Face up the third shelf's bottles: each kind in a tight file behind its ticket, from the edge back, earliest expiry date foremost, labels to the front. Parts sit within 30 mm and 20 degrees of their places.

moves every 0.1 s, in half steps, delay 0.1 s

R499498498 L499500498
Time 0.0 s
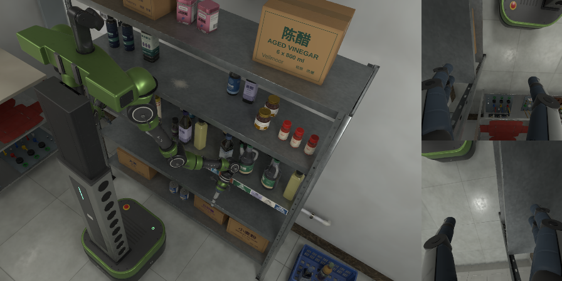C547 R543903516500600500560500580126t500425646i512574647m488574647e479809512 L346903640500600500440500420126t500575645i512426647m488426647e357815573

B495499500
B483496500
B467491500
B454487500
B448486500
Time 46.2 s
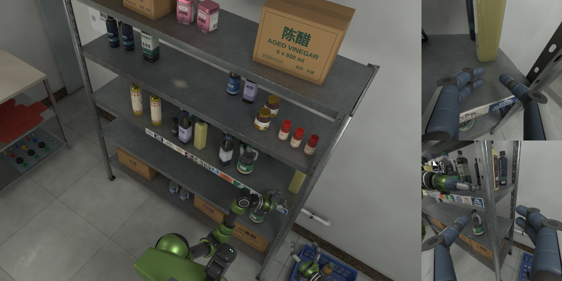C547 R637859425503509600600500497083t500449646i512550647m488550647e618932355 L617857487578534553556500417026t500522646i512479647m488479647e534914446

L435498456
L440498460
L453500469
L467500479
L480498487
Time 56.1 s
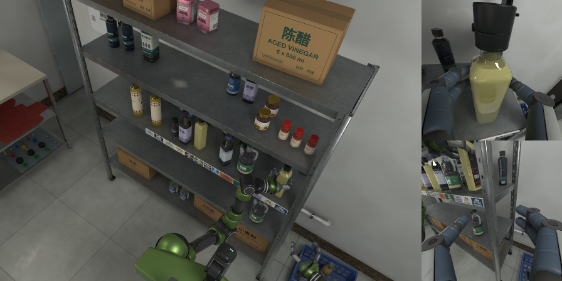C547 R637859425502509600600500498083t500449646i512550647m488550647e618932355 L613823497570525567569500428052t500530644i512460646m488461646e545891457

L359494478
L363490473498504501500
L371482465500506500500t500464484
L389464448500514500500
L407446432500520500500
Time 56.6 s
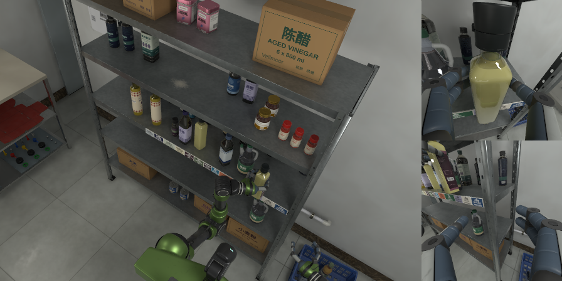C547 R637859425502509600600500497083t500449646i512550647m488550647e618932355 L585822492571526566568500427052t500530644i512460646m488461646e532893467

L424430414499528503500
L433422405499532503500
L437418400501534502500
L438416399500534500500
L438416399500534500500
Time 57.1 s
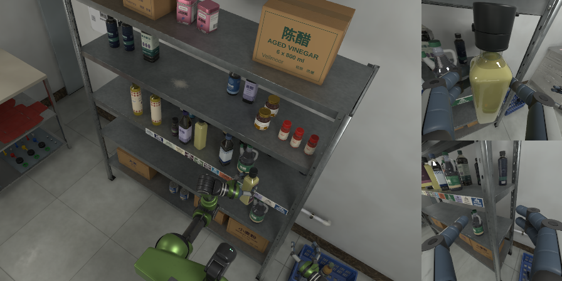C547 R637859425503509600600500497083t500449646i512550647m488550647e618932355 L567807473583526550551501414052t500530644i512460646m488461646e520873483

L439414401500534500500
L439414401500534500500
L441414400500534500500
L441416400498534501500
L441416400498534501500
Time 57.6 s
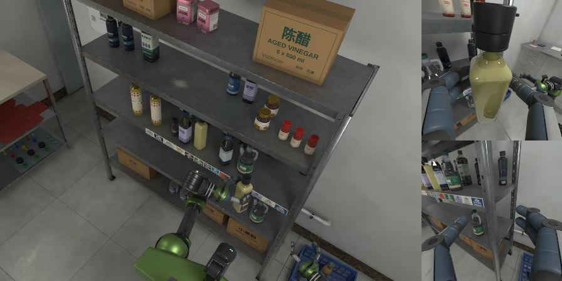C547 R637859425502509600600500497083t500449646i512550647m488550647e618932355 L556792453592526531531501405052t500530644i512460646m488461646e510854489

L439414401498534501500
L439414401499534498500
L441414400499534498500
L442414402499534498500
L444416405499534498500
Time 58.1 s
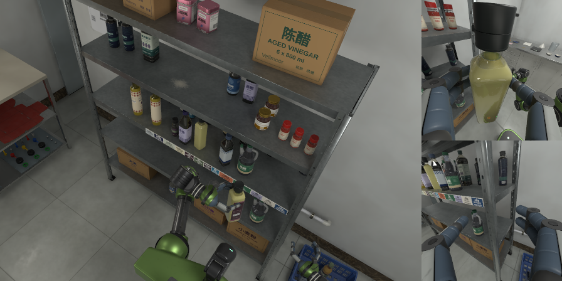C547 R637859425502509600600500497083t500449646i512550647m488550647e618932355 L544775432596526508508501400052t500530644i512460646m488461646e494832491

L448420410499532498500
L457434428499526498500
L470450448499518498500
L483470471
hold
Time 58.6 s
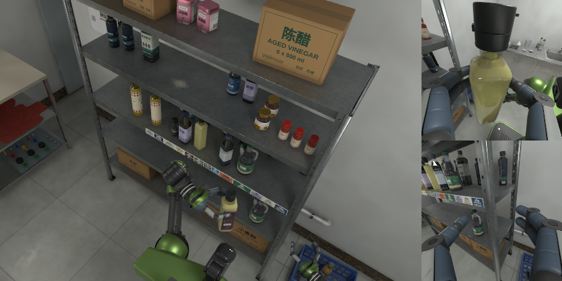C547 R637859425503509600600500497083t500449646i512550647m488550647e618932355 L534761414596526488487501401052t500530644i512460646m488461646e482817487

hold
L497494499500502500500
hold
Lt500465485i500535490
L497498499
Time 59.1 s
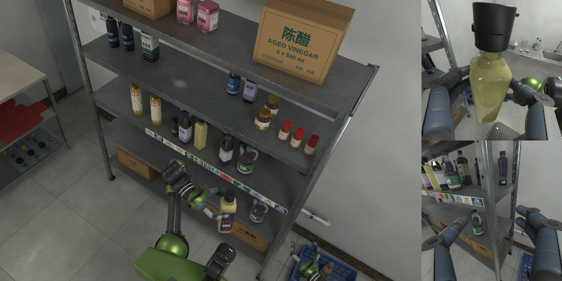C547 R637859425503509600600500497083t500449646i512550647m488550647e618932355 L533760413595526486485501401052t500530644i512460646m488461646e482815487

L494508506500498500500
L489522519500494500500
L481544541500490500500
L474566563500484500500
L468582579500482500500
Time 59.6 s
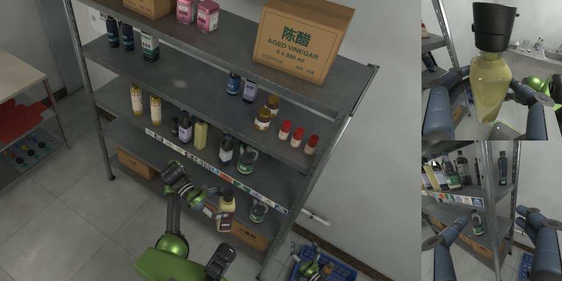C547 R637859425503509600600500497083t500449646i512550647m488550647e618932355 L532763416596526488487500401052t500530644i512460646m488461646e478819488

L466592587500480500500
L466594587500480500500
L466596587500478500500
L468594586500478500500
L466594587501478502500
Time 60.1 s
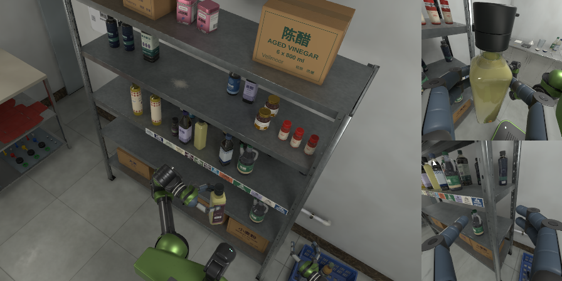C547 R637859425502509600600500497083t500449646i512550647m488550647e618932355 L525785437597526503503500400052t500530644i512460646m488461646e460849491

L468594586501478502500
L466594587501478502500
L468596586500478500500
L468596586500478500500
L468594586501478502500
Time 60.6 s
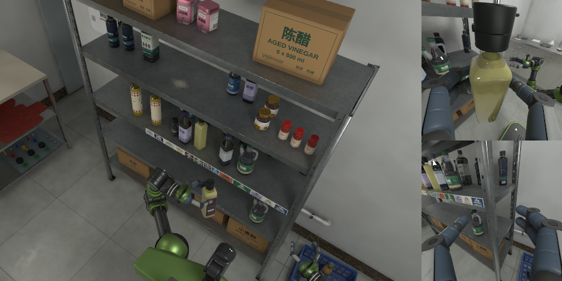C547 R637859425503509600600500497083t500449646i512550647m488550647e618932355 L519804454595525517518500402052t500530644i512460646m488461646e454871487

L468594586501478502500
L468594586501478502500
L469594587500478500500
L468594586500478500500
L468594586501478502500
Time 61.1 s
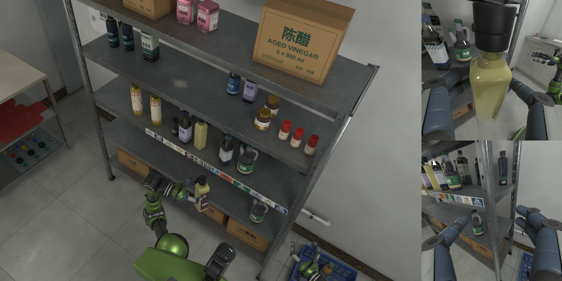C547 R637859425503509600600500497083t500449646i512550647m488550647e618932355 L512825474591525532533500406052t500530644i512460646m488461646e454897476

L468594586499478503500
L468592586501478502500
L469592587501478502500
L469592587501478502500
L469594587500478500500
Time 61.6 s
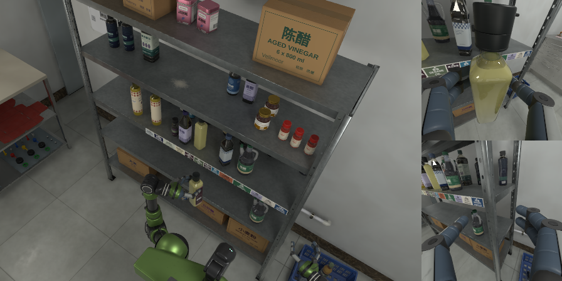C547 R637859425503509600600500497083t500449646i512550647m488550647e618932355 L505846494585525546548500412052t500530644i512460646m488461646e457915463

L468594586500478500500
L468594586500478500500
L468592586501478502500
L469592587501478502500
L469592587501478502500
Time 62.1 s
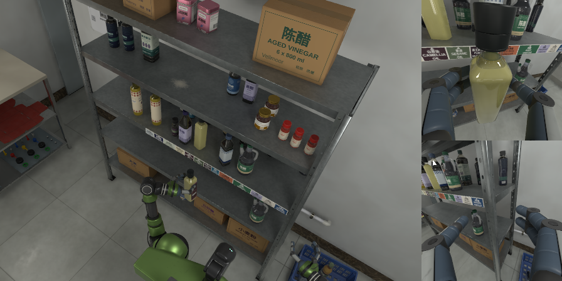C547 R637859425503509600600500497083t500449646i512550647m488550647e618932355 L499867514577525559561499421052t500530644i512460646m488461646e462926452

L471592586500478500500
L471592586500478500500
L471590586501478502500
L469590587501478502500
L469590587501478502500
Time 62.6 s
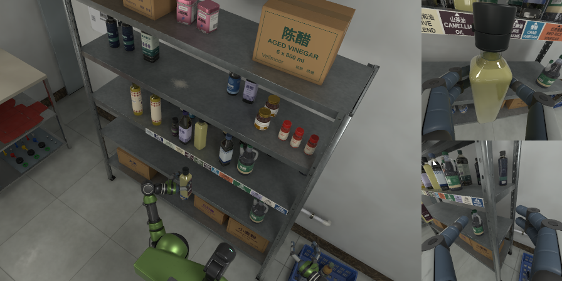C547 R637859425503509600600500497083t500449646i512550647m488550647e618932355 L491891535566526571574500432052t500530644i512460646m488461646e465931445

L473588590500478500500
L484576592500480500500
L501560595500484500500
L524534599503488501500
L544514600t500465486
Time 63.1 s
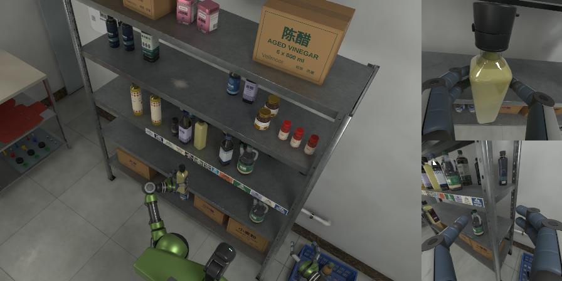C547 R636859425503509600600500497083t500449646i512550647m488550647e618932355 L487908554556526579582499442052t500530644i512460646m488461646e467930446

L553496592
L553490580
L546488566
L537492552
L528498539
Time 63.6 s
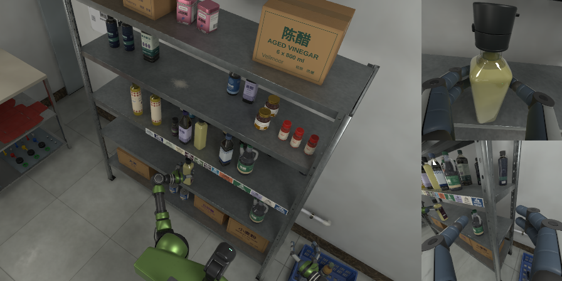C547 R637859425503509600600500497083t500449646i512550647m488550647e618932355 L496912573554526580583500444052t500530644i512460646m488461646e470923457

L521508529
L514512517
L508510509
L504506502500500500500
L502502499
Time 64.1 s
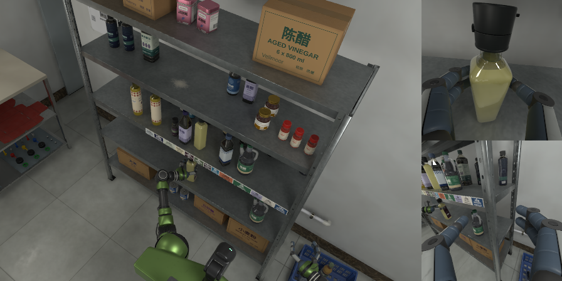C547 R636859425503509600600500497083t500449646i512550647m488550647e618932355 L501915580554526580583500445052t500530644i512460646m488461646e471920461

L501498497
L501500497t500473491i500527494m500527493
Lt500491498i500510499m500510499
Lt500501500i500499500m500499500
Lt500502500i500498500m500498500
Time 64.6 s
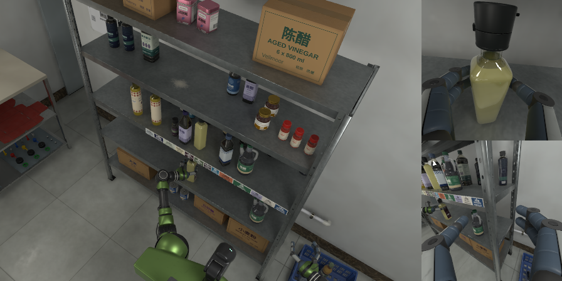C547 R637859425503509600600500497083t500449646i512550647m488550647e618932355 L501916580554526580583500445053t500531645i512460646m488461646e471920462

Lt500502500i500496500m500496500
Lt500503500i500496500m500496500
Lt500517500i500489500m500489500
Lt500518500i500492500m500492500
Lt500513500i500497500m500496500
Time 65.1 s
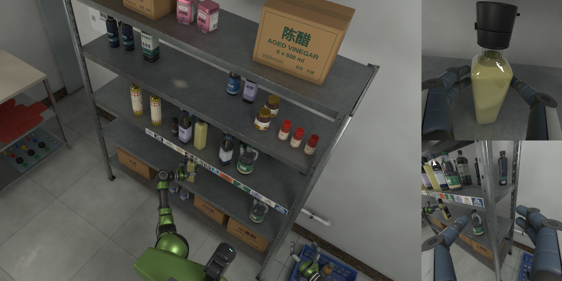C547 R637859425503509600600500497083t500449646i512550647m488550647e618932355 L501916580554526580583500445066t500538645i512454647m488455647e471920461

Lt500504500
hold
hold
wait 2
L503496498
hold
